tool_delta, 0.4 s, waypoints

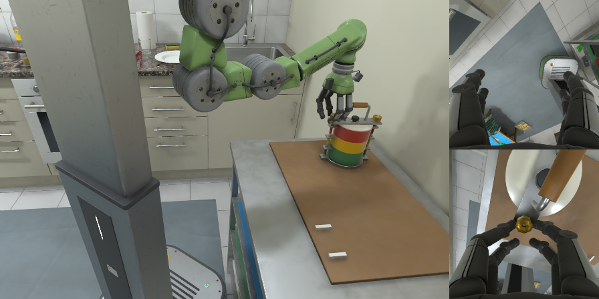R 364 439 870, 0 100 0, 47 0 -89, 23, tips 18 -19 147, 18 20 147, -18 16 147, -18 -16 147. L -450 433 1237, 0 100 0, 83 0 -55, 126, tips 18 74 147, 18 -74 147, -18 -74 147, -18 74 147. Base. Camera 629, 2 56 83, 100 -3 0

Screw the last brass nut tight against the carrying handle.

R502492501500500554483t500511496i500484494m500486495r500514495 L500500500 B500500501
